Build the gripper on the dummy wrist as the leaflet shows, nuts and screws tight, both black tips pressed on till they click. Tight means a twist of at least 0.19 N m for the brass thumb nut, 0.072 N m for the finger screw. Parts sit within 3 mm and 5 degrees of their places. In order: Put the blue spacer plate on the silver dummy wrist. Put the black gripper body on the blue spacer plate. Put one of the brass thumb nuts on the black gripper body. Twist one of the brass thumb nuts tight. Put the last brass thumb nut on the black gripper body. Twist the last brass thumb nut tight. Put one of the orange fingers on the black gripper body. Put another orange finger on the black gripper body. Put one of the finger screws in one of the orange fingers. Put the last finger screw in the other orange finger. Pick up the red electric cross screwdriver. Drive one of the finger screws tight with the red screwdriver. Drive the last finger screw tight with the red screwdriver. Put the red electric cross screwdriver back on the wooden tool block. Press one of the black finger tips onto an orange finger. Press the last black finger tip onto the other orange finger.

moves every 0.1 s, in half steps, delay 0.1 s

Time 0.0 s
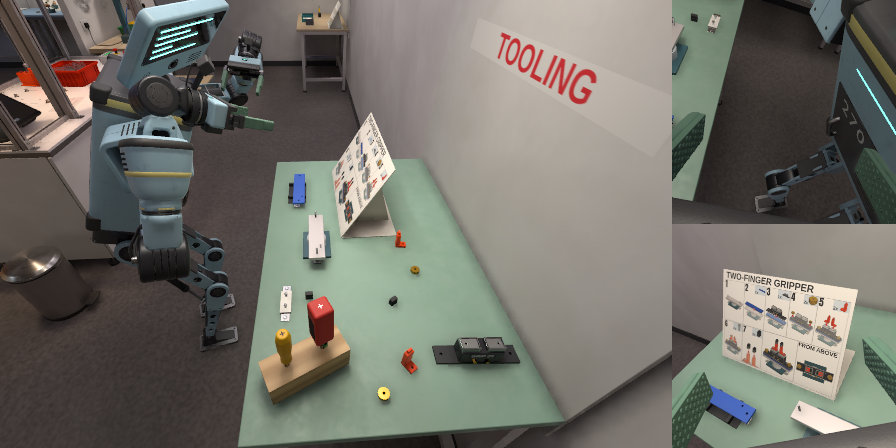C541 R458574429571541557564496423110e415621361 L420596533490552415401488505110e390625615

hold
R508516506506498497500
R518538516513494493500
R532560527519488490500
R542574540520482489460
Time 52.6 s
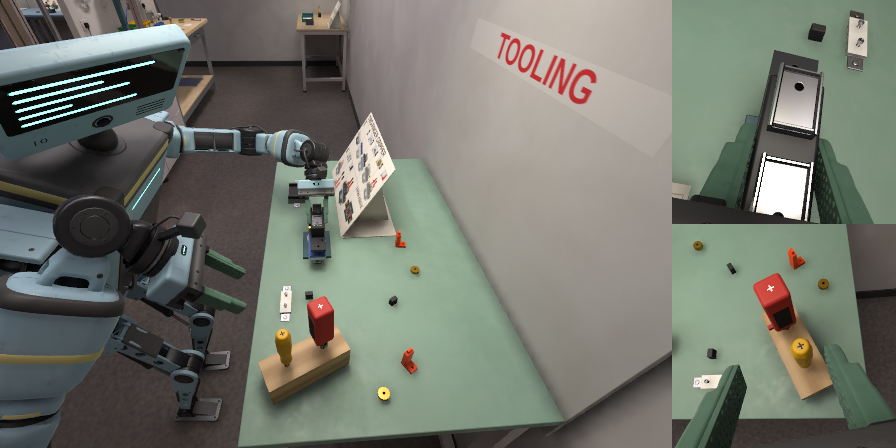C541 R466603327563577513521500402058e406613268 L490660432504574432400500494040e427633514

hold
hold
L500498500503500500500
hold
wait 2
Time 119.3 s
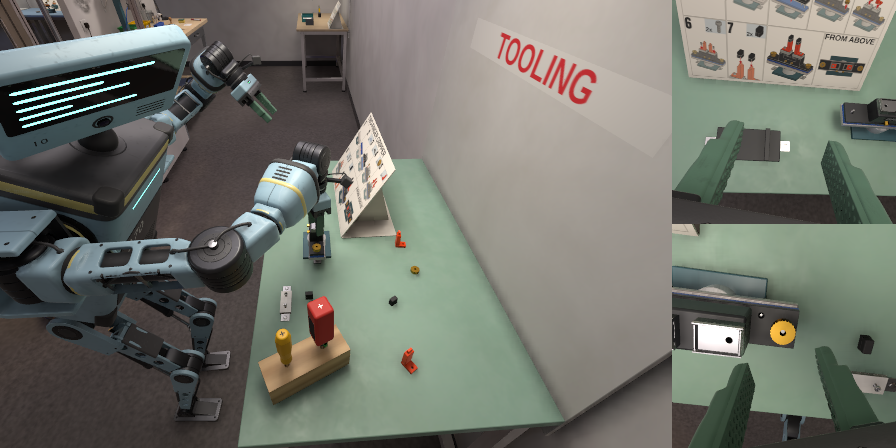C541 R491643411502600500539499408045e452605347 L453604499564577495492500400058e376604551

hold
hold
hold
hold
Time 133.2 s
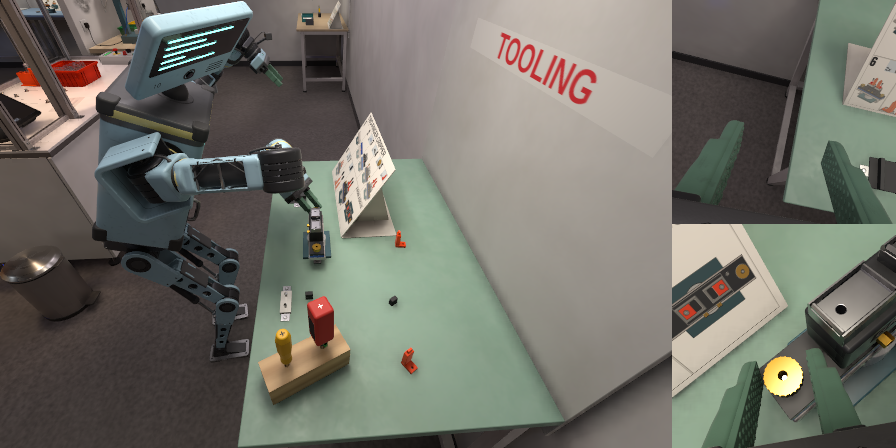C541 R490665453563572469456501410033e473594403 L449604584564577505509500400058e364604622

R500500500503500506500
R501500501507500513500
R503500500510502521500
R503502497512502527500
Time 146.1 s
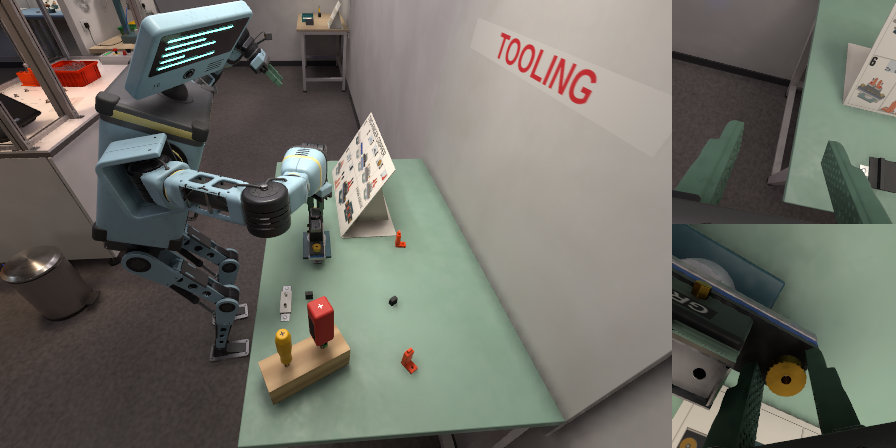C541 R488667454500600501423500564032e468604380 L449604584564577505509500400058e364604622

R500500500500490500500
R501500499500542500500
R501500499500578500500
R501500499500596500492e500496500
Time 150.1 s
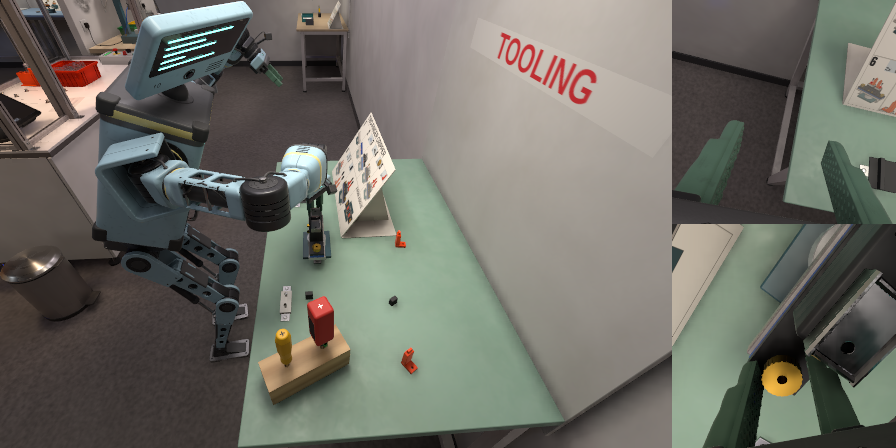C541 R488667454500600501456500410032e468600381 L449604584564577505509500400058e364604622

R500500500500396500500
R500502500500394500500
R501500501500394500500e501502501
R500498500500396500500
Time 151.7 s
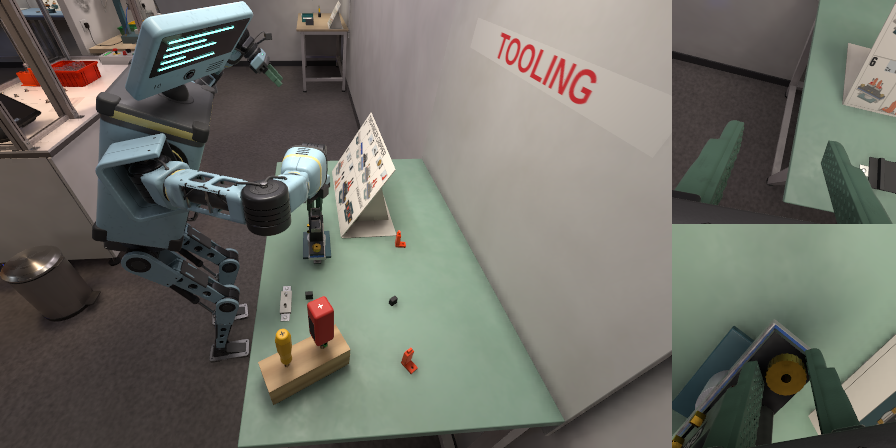C541 R488667454500600501548500588032e468603380 L449603584564577505509500400058e364604622

R500500500500394500500e500502500
R500500500500396500500
R500500500500396500500
R500500500500396500500e500500500
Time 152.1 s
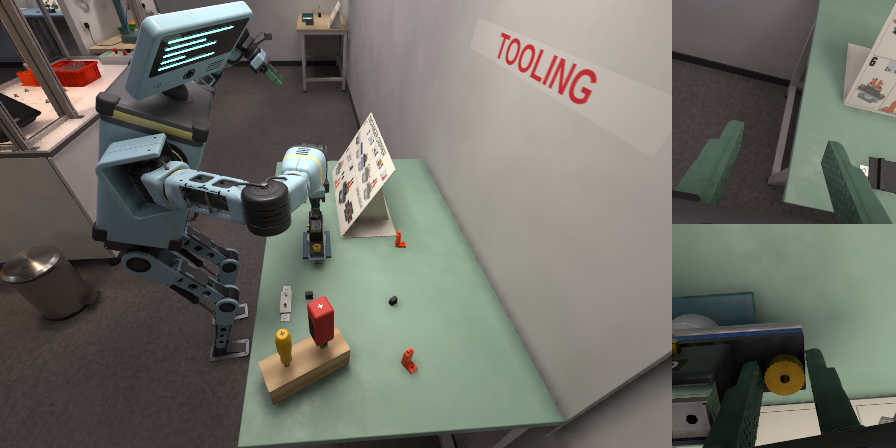C541 R488667454500600501471499596032e468603381 L449604584564577505509500400058e364604622

R500500500500398500500
R500500500500412500500
R500500500500436500485
R500500500501490499500
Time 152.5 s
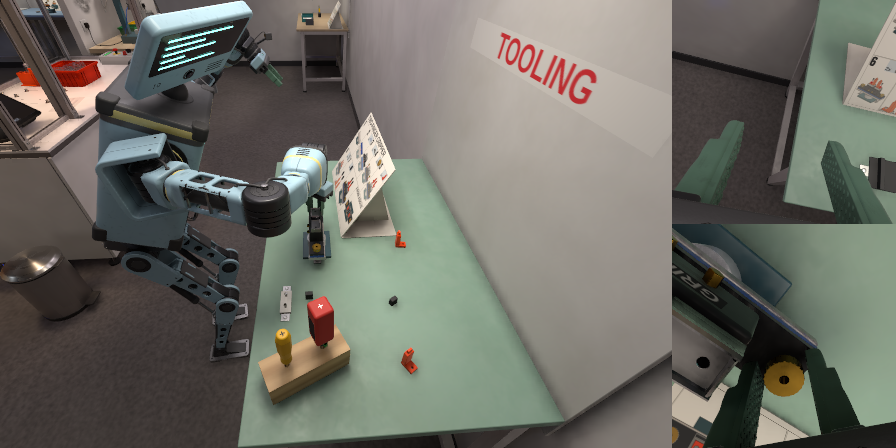C541 R488667454499600501416499554031e468604381 L449604584564577505509500400058e364604622

R500500500500542500500e500494500
R500500500500578500500
R500500500500596500500
R500500500500604500500e500498500
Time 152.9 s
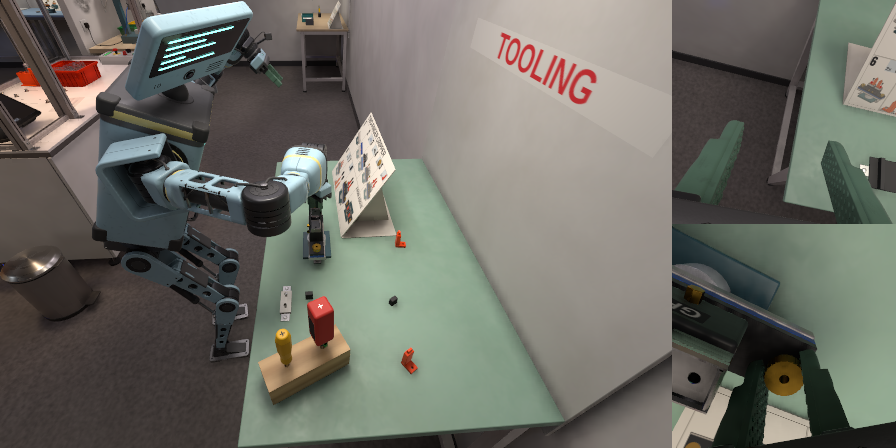C541 R488667454500600501441499580024e468603380 L449604584564577505509500400058e364605622

R500500500500604500500
R501500499499604501500e500494500
R501500499499606501500
R500500497500606500500
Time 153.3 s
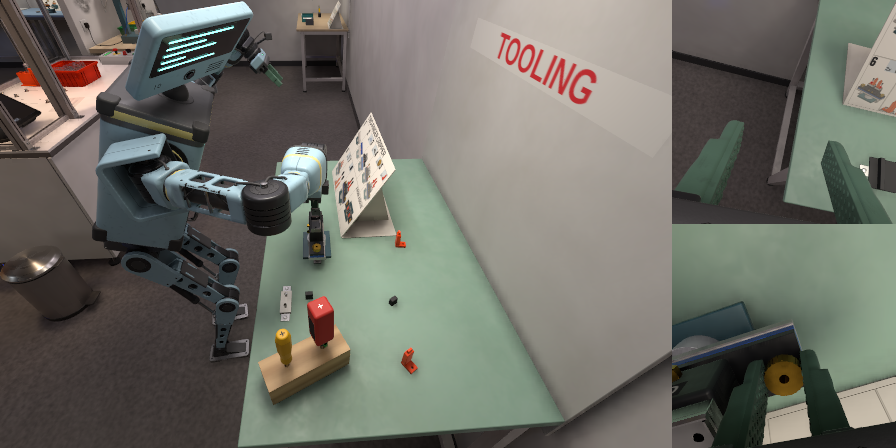C541 R488667454500600501525499597024e468603381 L449604584564577505509500400058e364605622

R500500497500604500500e499496499
R500500497500604500500
R500502497500606500500
R500500497500606500500e500498500
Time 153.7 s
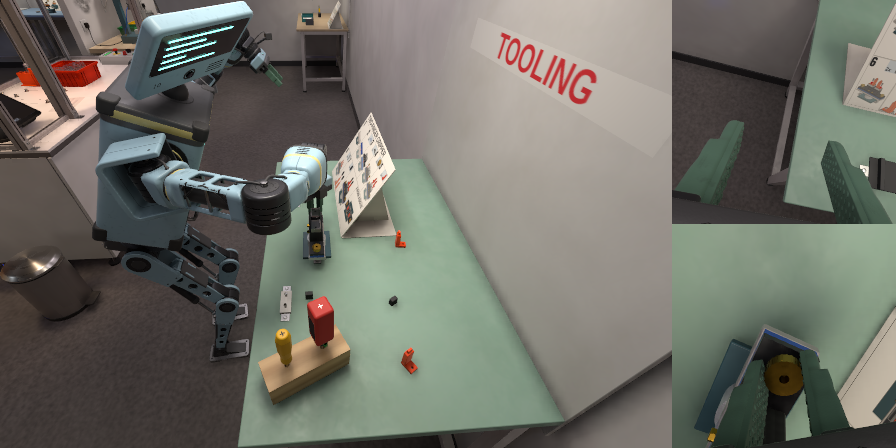C541 R488667454500600501582499558024e468602381 L449604584564577505509500400058e364604622

R500500497500606500500
R500500497499604501500e500496500
R500500497499604501500
R500502497500606500500e499494499
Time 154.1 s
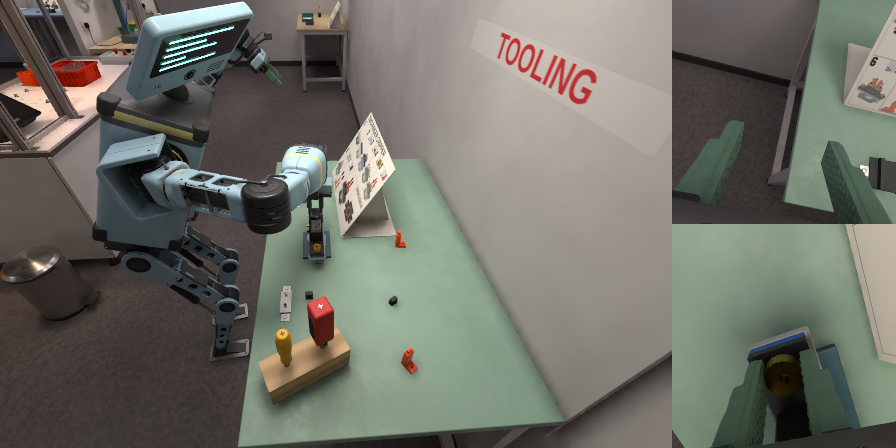C541 R488667454500600501598500482024e468602381 L449604584564577505509500400058e364605622

R500502497500606500500
R499502496499604501500
R497502497500604503500e499492499
R497502497500606503500
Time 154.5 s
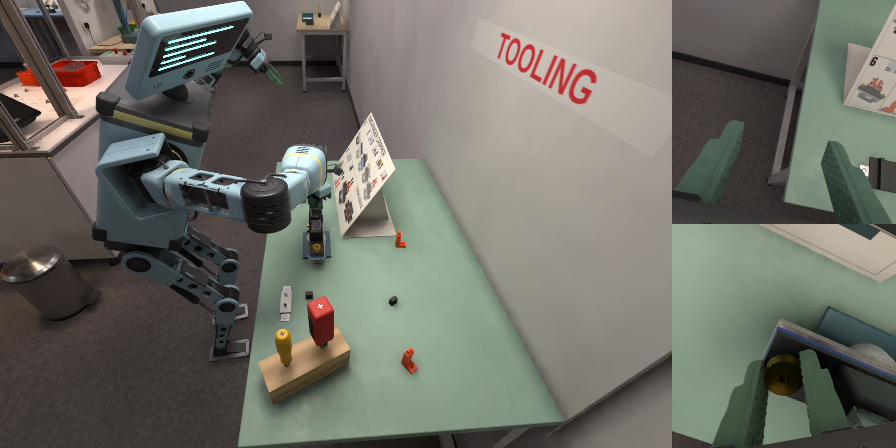C541 R488667454500600501556500417024e468601381 L449604584564577505509500400058e364604622

R499502499499606501500
R499500499499606501500
R499500499500604500500
R499500499500604500500e499492499
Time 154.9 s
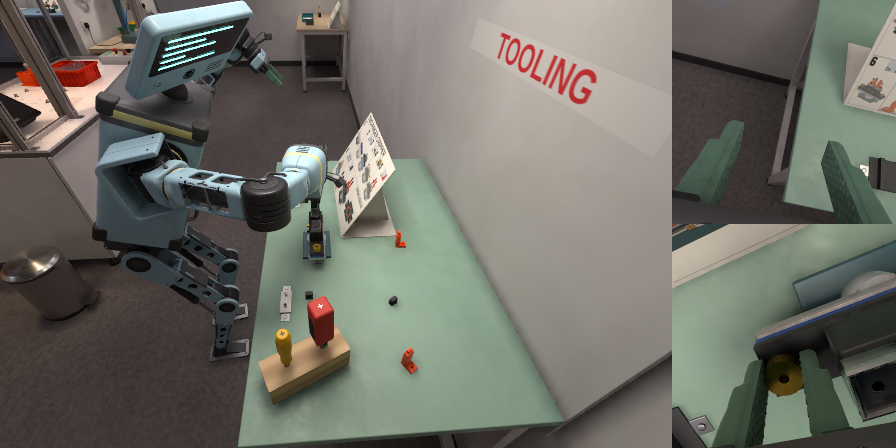C541 R488667454500600501469501405024e468601381 L449604584564577505509500400058e364604622

R499500499500604500500
R499500499501606501500
R499500499501602501500e500496503
R499500499499588501500
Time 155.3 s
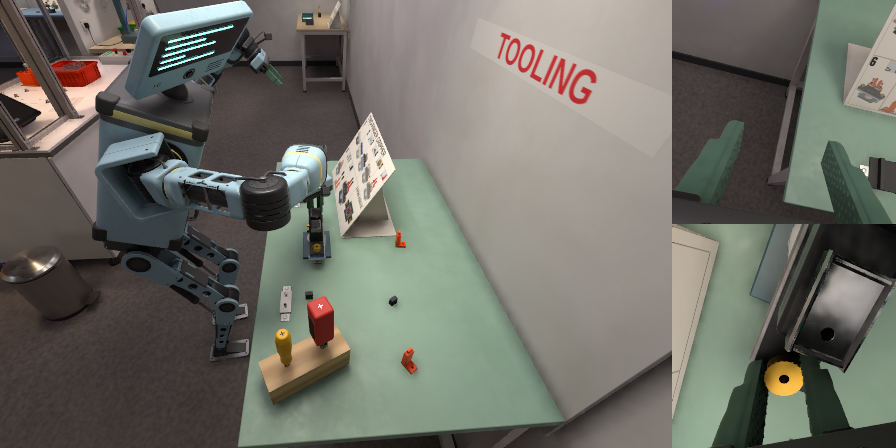C541 R488667454500600501415501447024e468600381 L449604584564577505509500400058e364604622

R499500499499568501500
R499500499500538500500
hold
hold
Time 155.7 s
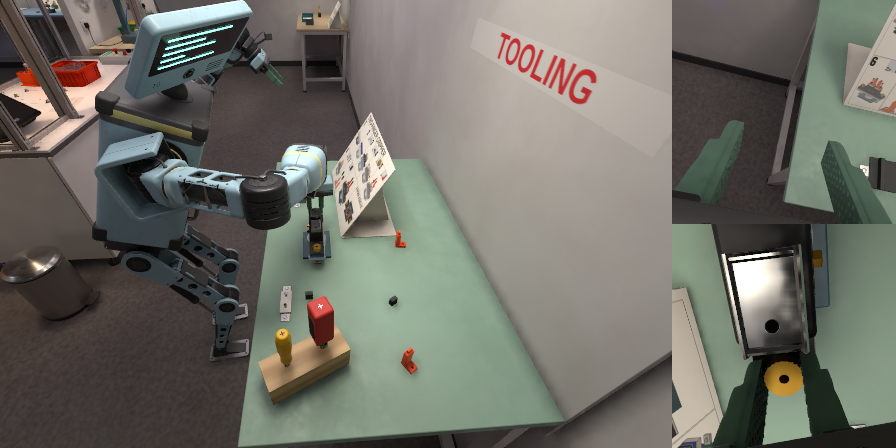C541 R488667454500600501401500486024e468599381 L449604584564577505509500400058e364604622

R499500499500472500510
R499500499500442500508
R500500500500418500500e500496500
R500500500500404500500
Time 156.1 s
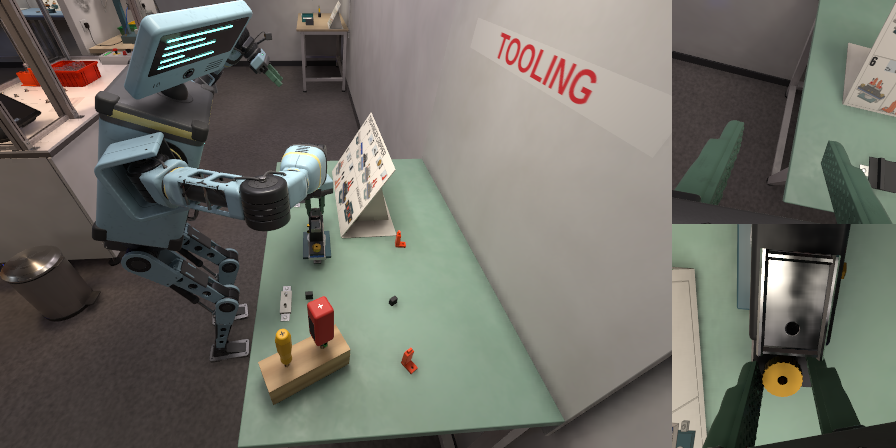C541 R488667454500600501413500450032e468599381 L449604584564577505509500400058e364604622

R501500501500398500500
R501500501500396500500
R500500500500394500500
R500500500501394499500e500502500
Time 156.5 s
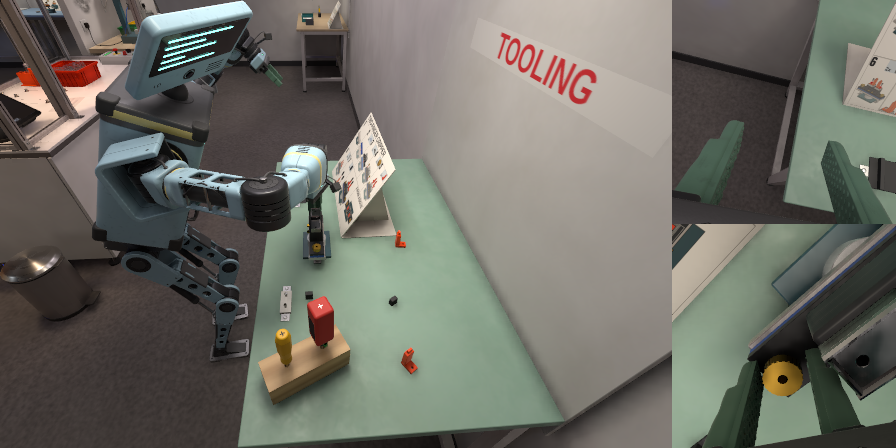C541 R488667454500600501475500403032e468601381 L449604584564577505509500400058e364604622

R500500500501396499500
R500500500500396500500
R500500500500394500500e500500500
R500500500500394500500
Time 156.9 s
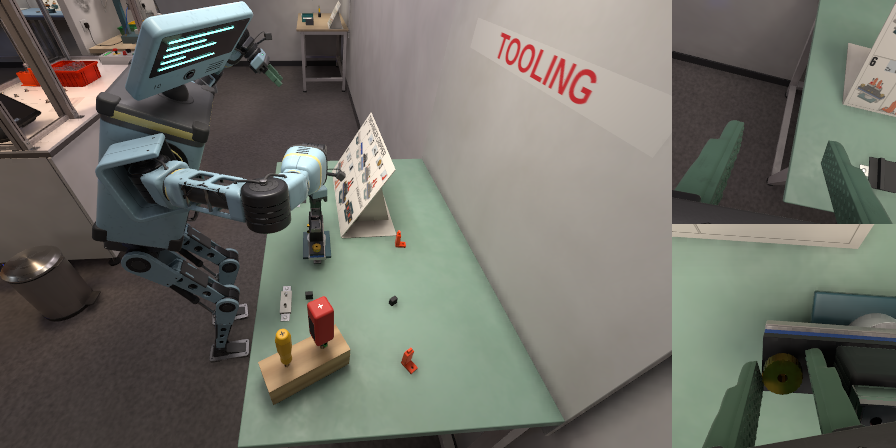C541 R488667454500600501543501410032e468601381 L449604584564577505509500400058e364605622

R500500500501396499500
R500500500501396499500e500504500
R501500499499396499500
R500500500499394499500
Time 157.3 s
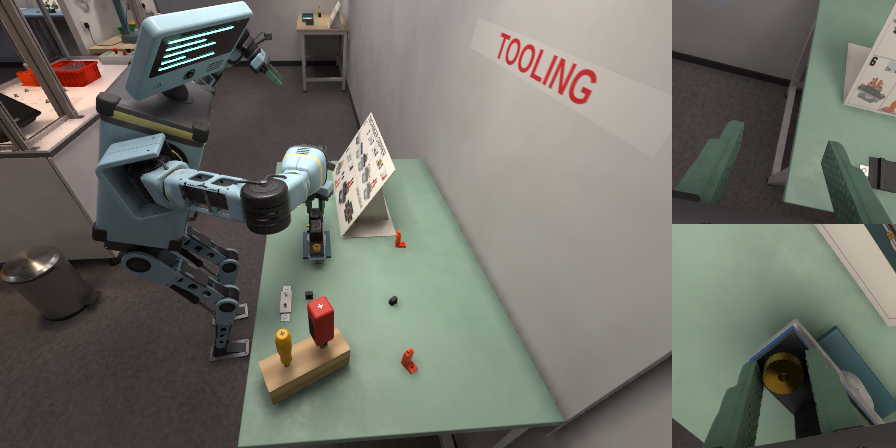C541 R488667454500600501595500468032e468602381 L449604584564577505509500400058e364604622

R500500500500394500500e500500500
R500500500500396500500
R500500500500396500500
R500500500500396500500e500502500
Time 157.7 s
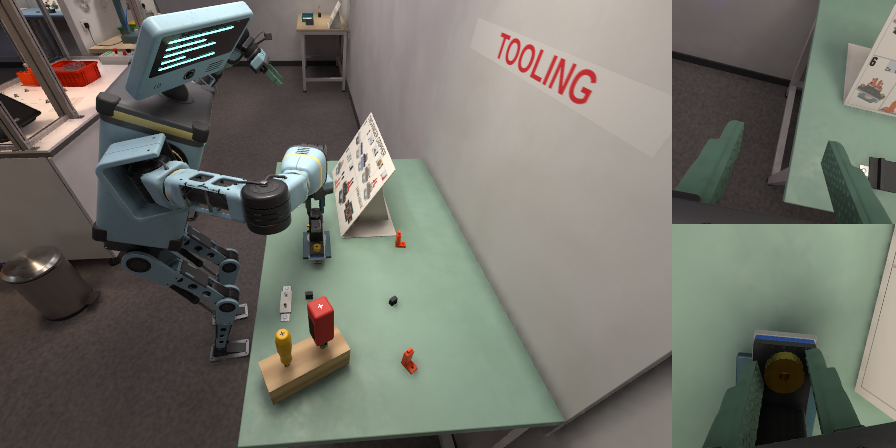C541 R488667454500600500589500545032e468602381 L449604584564577505509500400058e364604622

R500500500500396500500
R500500500500394500500
R500502500500394500500e500500500
R500500500500396500500
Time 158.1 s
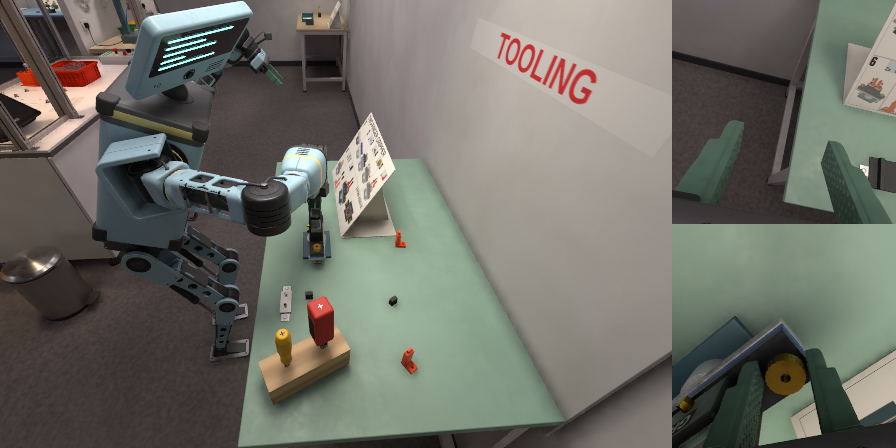C541 R488667454500600501520499598032e468603381 L449604584564577505509500400058e364604622

R500500500500396500500
R500500500500396500500
R500500500500396500500e500498500
R500500500500398500500
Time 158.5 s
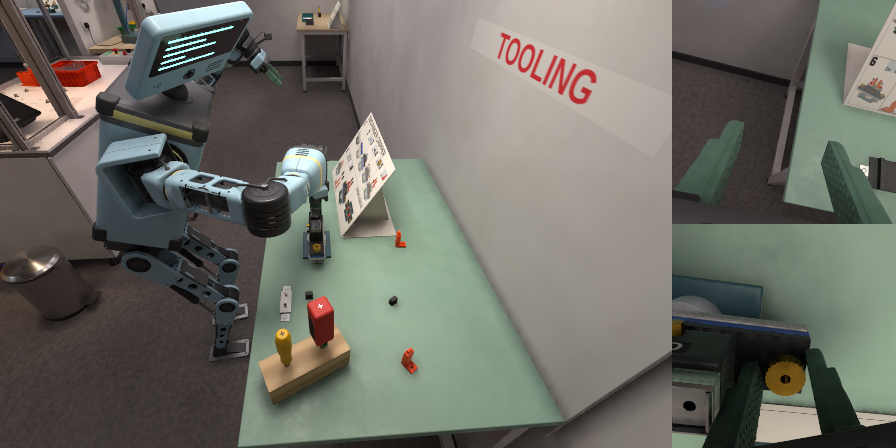C541 R488667454500600501453499588032e468604380 L449604584564577505509500400058e364604622

R500500500500412500500
R500500500500436500485
R500500500500488500500
R500500500500542500500e500496500
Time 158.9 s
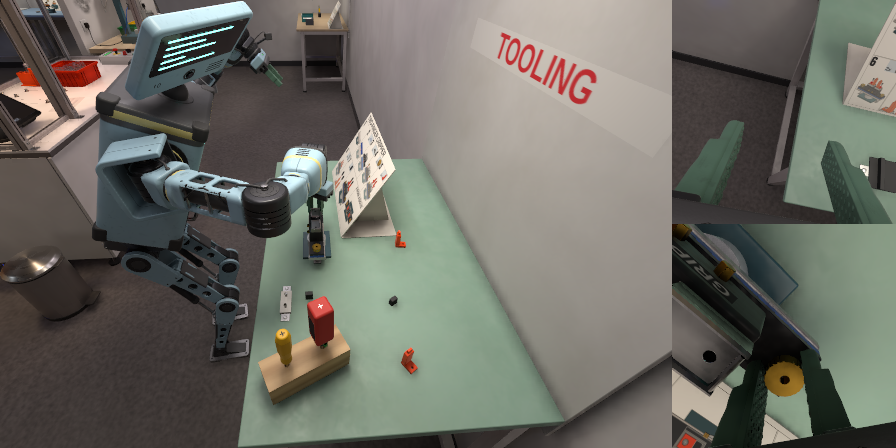C541 R488667454500600501413499550025e468604380 L449604584564577505509500400058e364604622

R500500500500578500500
R501500499500596500492
R501500499500604500500e499492499
R501500499500606500500
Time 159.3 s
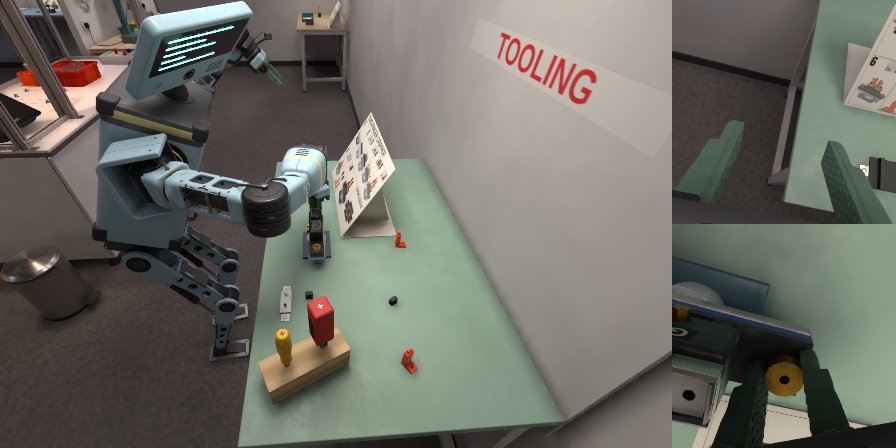C541 R488667454500600501457499590024e468604380 L449604584564577505509500400058e364604622

R501500499500606500500
R501500499499606501500
R501500499499604501500e500494500
R500500497500604500500
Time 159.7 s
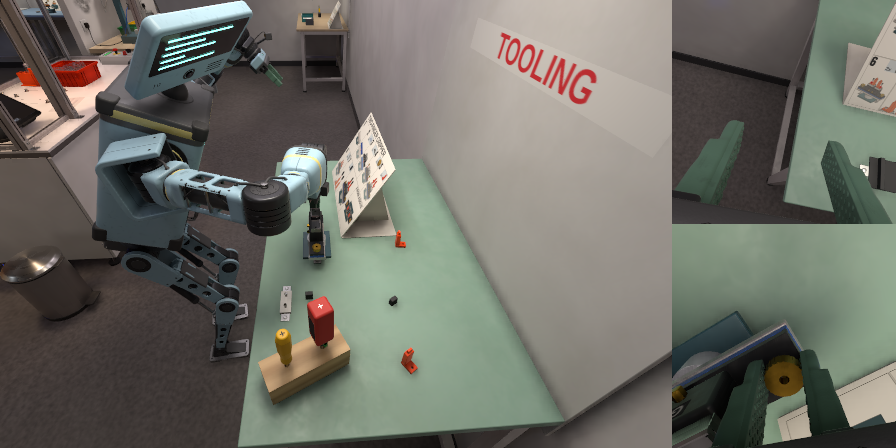C541 R488667454500600501535499594024e468603381 L449604584564577505509500400058e364604622

R501500496500606500500
R501500496500606500500e500498500
R501500496500606500500
R501500496500604500500
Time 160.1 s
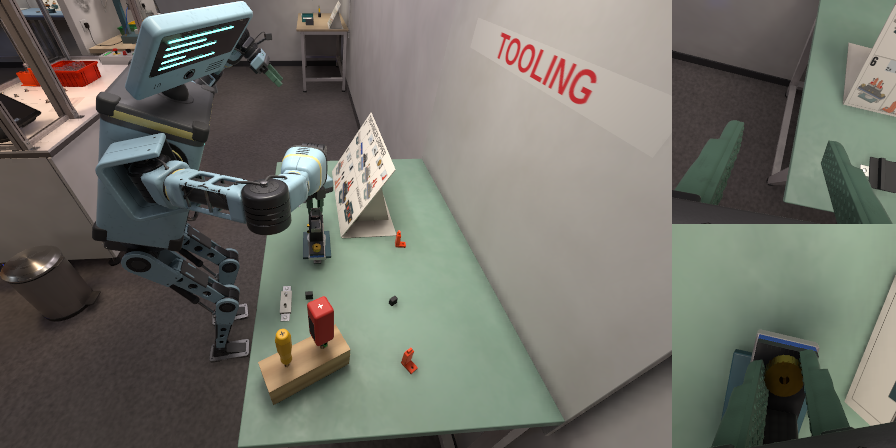C541 R488667454500600501592500540024e468602381 L449604584564577505509500400058e364604622

R500500497499604501500e499490499
R499500496499606501500
R499500496499606501500
R499500496499604501500
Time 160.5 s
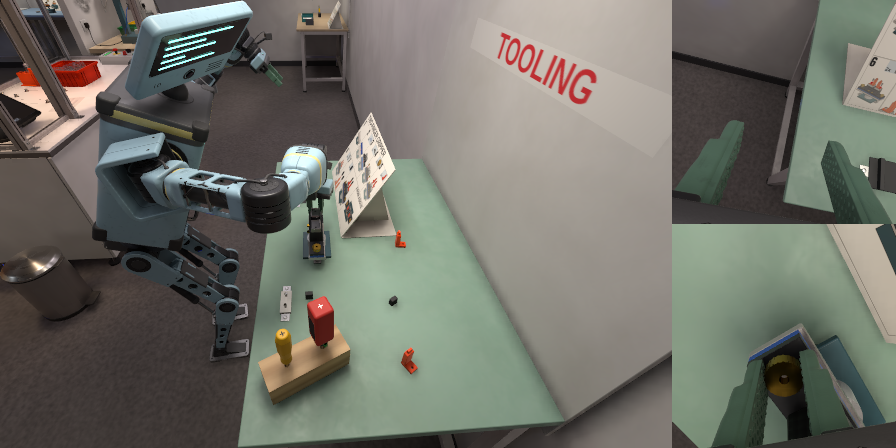C541 R488667454500600501588500453024e468602381 L449604584564577505509500400058e364604622

R499500496499604501500e500496500
R499500496499606501500
R499500496499606501500
R499500496499606501500e499492499
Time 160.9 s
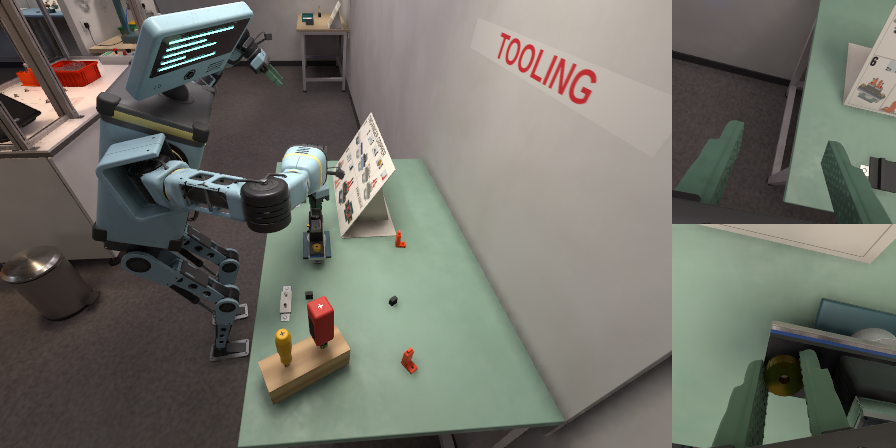C541 R488668454500600501538501407024e468601381 L449604584564577505509500400058e364605622

R497500497499604501500
R497500497500604503500
R497500497501606501500
R499500499500606500500e499490499
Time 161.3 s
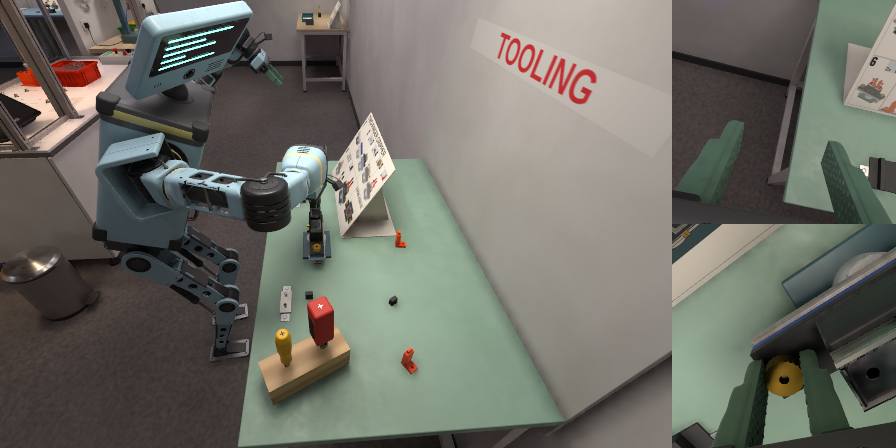C541 R488668454500600501451501413024e468601381 L449604584564577505509500400058e364604622

R499500499499604501500
R499500499499602501500
R499500499499588501500
R499500499500566500500
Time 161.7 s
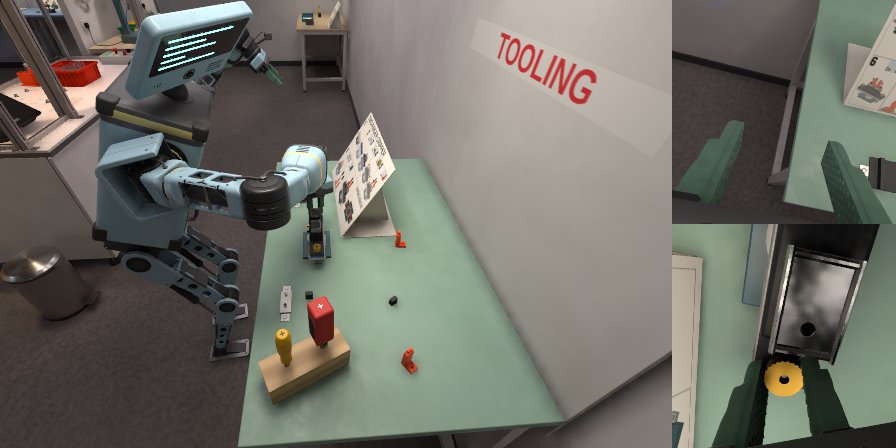C541 R488668454500600501407501463024e468600381 L449604584564577505509500400058e364604622

R499500499500538500500
hold
hold
hold
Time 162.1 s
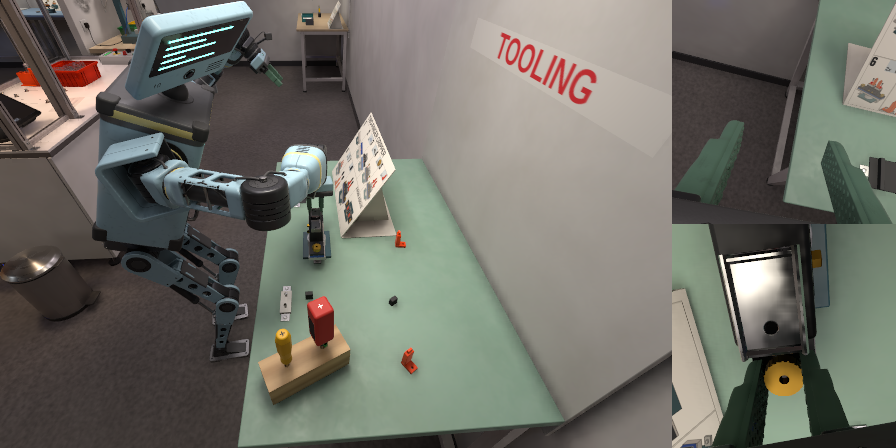C541 R488668454500600501401500486024e468600381 L449604584564577505509500400058e364604622

R499500499500498500510
R499500499500498500508
hold
hold
R501500501500486500500
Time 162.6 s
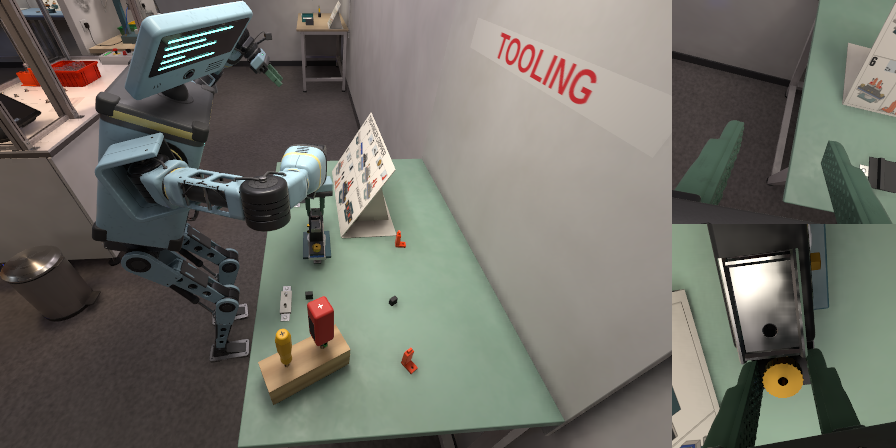C541 R488668453500600501401500485032e468600381 L449604584564577505509500400058e364604622

R501500501500464500500e501496504
R500500500500438500500
R500500500500418500500
R500500500500408500500
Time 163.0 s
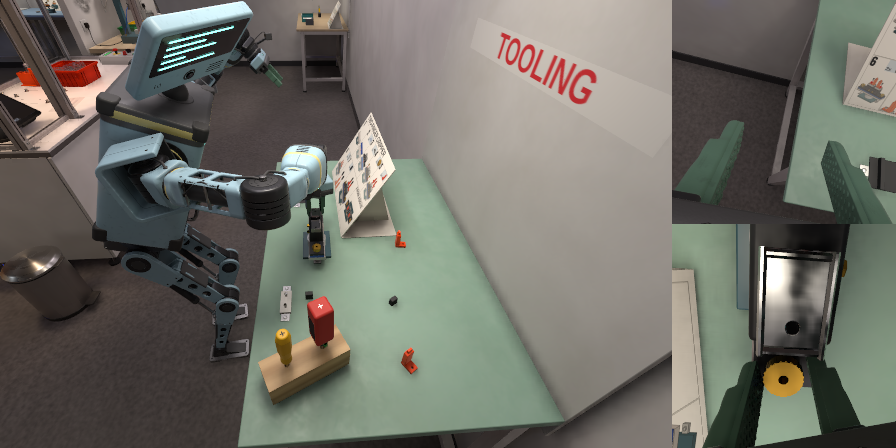C541 R488668454500600501412500452032e468600381 L449604584564577505509500400058e364605622

R500500500500404500500e500500500
R500500500500402500500
R500500500500402500500
R500500500500404500500e500500500
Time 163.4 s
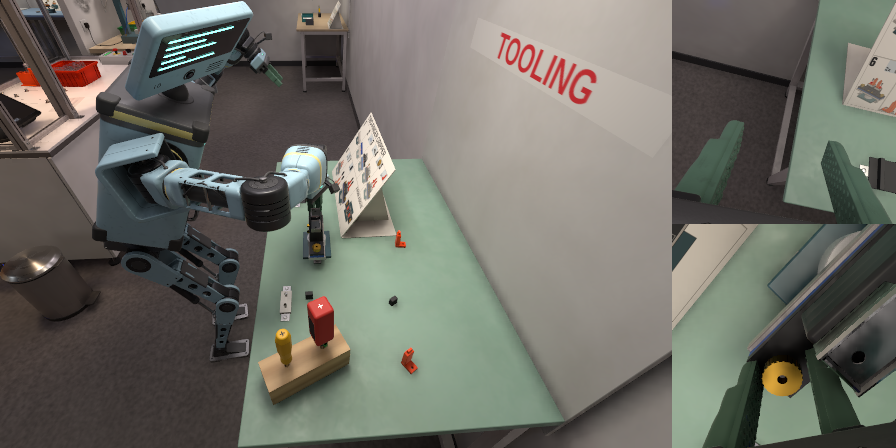C541 R488667454500600501458501409032e468600381 L449604584564577505509500400058e364604622

R501500499501404499500
R500500500501402499500
R500500500500402500500
R500500500500404500500e500498500
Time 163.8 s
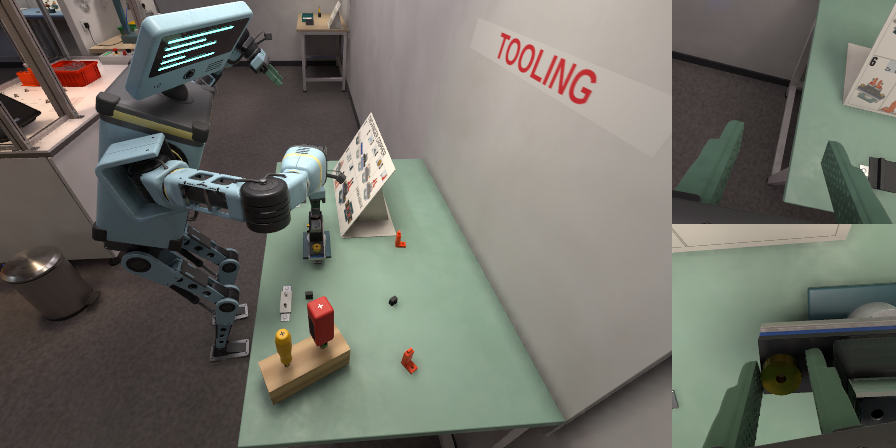C541 R488668454500600501530501405032e468601381 L449604584564577505509500400058e364604622

R500500500500404500500
R500500500500402500500
R500500500500402500500
R500500500501404499500e500502500
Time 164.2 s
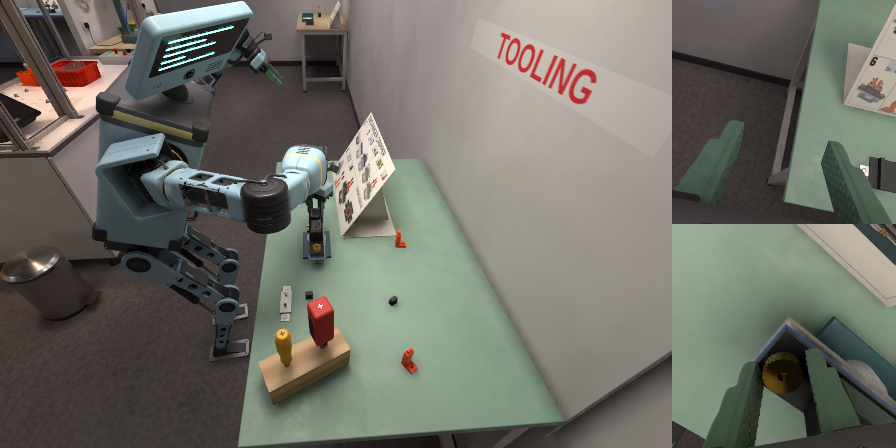C541 R488668454500600501587501450032e468602381 L449604584564577505509500400058e364604622

R500500500501404499500
R500500500500412500500
R500500500500428500500
R500500500500452500500e499494499
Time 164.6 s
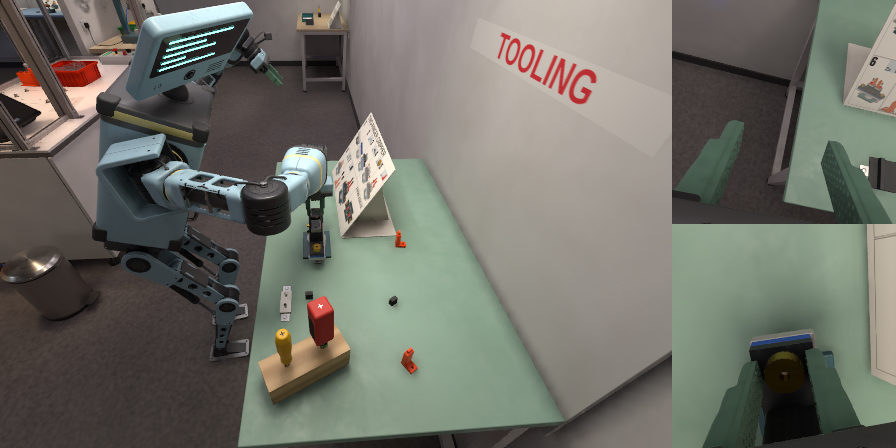C541 R488667454500600501598500519032e468603381 L449604584564577505509500400058e364605622

R500500500500478500500
hold
hold
R500500500500500500485
